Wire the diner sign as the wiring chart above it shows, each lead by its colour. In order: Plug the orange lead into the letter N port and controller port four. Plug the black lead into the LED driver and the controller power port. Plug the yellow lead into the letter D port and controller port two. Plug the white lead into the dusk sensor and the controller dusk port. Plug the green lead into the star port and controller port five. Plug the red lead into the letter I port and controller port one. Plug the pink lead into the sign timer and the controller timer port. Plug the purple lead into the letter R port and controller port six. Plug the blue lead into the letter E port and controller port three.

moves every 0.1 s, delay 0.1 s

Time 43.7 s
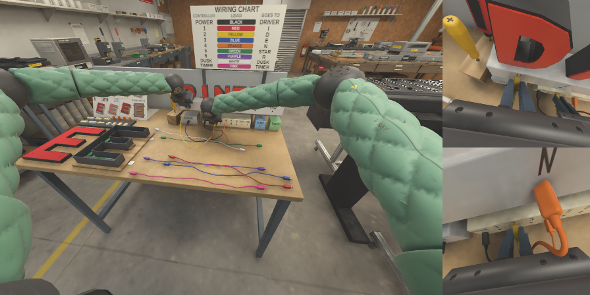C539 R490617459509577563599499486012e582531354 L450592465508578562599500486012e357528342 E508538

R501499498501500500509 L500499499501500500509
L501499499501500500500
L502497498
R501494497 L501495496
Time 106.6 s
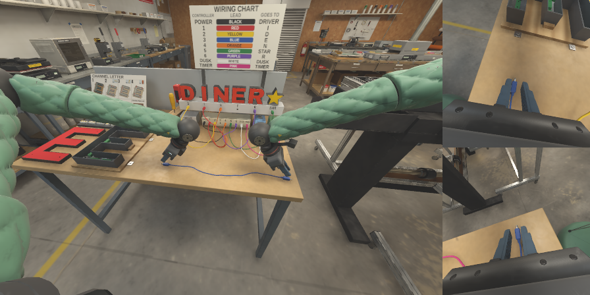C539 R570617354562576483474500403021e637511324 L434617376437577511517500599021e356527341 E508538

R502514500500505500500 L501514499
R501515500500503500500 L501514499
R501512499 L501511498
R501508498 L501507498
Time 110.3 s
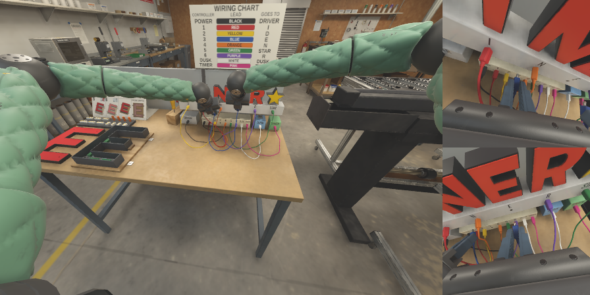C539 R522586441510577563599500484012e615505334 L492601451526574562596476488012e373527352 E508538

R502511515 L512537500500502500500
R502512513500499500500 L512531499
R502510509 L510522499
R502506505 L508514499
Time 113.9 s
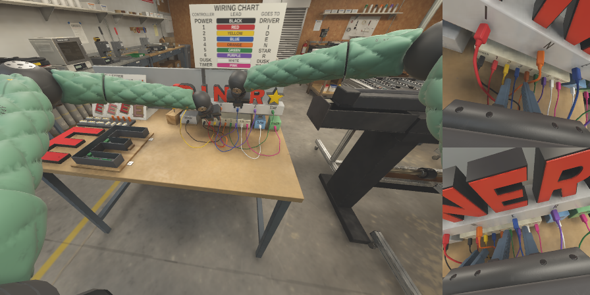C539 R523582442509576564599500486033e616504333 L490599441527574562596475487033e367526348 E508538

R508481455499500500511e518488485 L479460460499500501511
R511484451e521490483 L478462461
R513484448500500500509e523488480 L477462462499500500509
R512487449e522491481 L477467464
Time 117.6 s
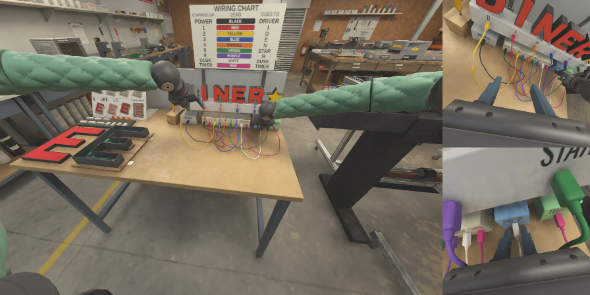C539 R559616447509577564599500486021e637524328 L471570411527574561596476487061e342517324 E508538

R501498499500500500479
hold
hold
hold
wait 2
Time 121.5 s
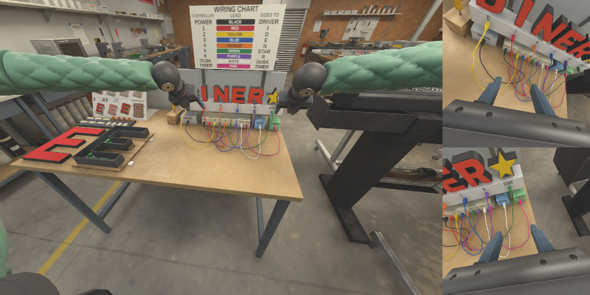C539 R567570398509577564599500486061e662499291 L471570412527574561596476487061e342518325 E508538

hold
hold
hold
hold
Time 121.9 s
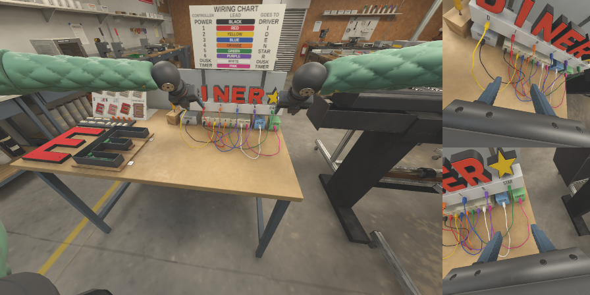C539 R567570398509577563599500486061e662499290 L471570412527574561596476487061e342518325 E508538

hold
hold
hold
hold
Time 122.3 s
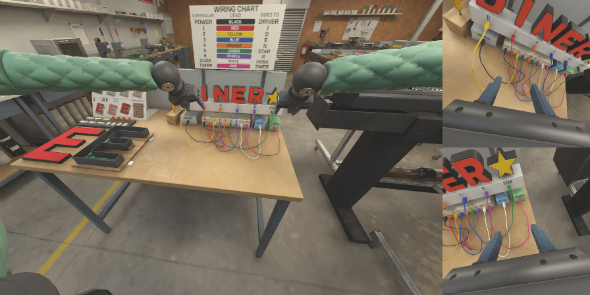C539 R567570398509577563599500486061e662499290 L471570412527574561596476487061e342518325 E508538

done
